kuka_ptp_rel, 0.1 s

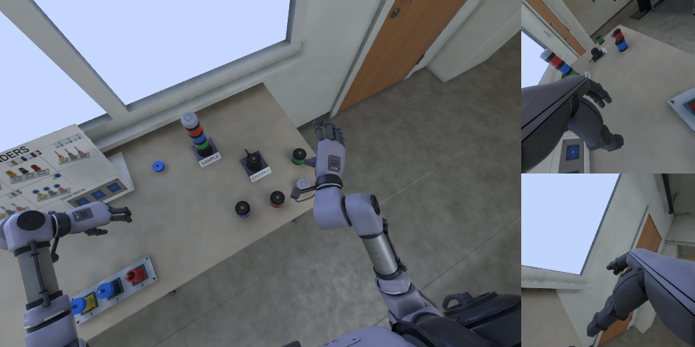R joints -19 14 140 148 50 -125, 457 -266 1124, 72 -13 -68, 57 -46 68, 96, tips 15 -12 123, 26 105 124, 5 106 125, -16 106 122, -40 102 103. L joints 16 33 86 69 -93 -73, 469 387 963, -1 0 -100, -24 97 0, 64, tips 15 -8 124, 24 -86 125, 5 -86 125, -11 -40 66, -27 -38 59. Torso joints 598. Base. Camera 213 -19 1685, 34 -12 -93, -34 -94 0

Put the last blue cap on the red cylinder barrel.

L: PTP_REL {A1 1.06, A2 -2.85, A3 -0.98, A4 -4.51, A5 3.22, A6 4.64}
L: GRIP(63.9)
